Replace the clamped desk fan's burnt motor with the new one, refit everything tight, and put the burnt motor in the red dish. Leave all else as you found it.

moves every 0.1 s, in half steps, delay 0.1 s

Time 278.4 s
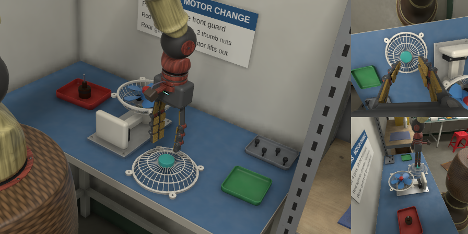C533 R514670477499600501420499560056e467514445

hold
hold
R498496499
R499498497500498500500
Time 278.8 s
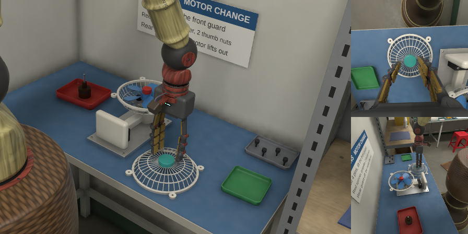C533 R515674475500600500416500555056e469516445

hold
R498498499500500500500
R498496499
hold
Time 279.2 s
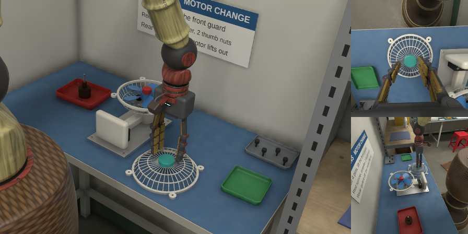C533 R515674474500600500416500554056e469516445

hold
hold
R498510499
R496520501
R496524501
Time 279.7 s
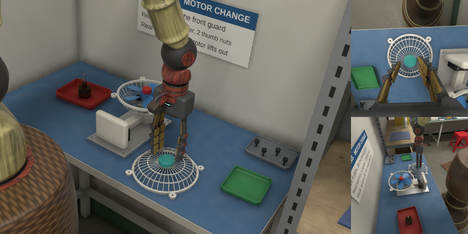C533 R515675475500600500416500555056e470516445

R498518499
R498508499
hold
hold
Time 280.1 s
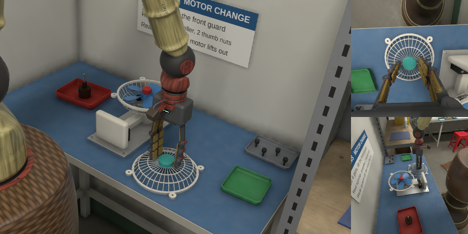C533 R515679475500600500416500554056e472519447

R499498497500500500460
R501498498500500500460
R501498498500500500460
hold
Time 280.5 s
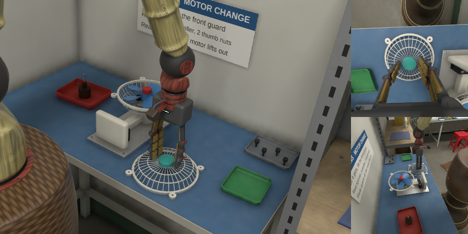C533 R515679475500600500416500554056e472519447

hold
R498496499500500500460
R498496499500500500460
R499496497500500500490
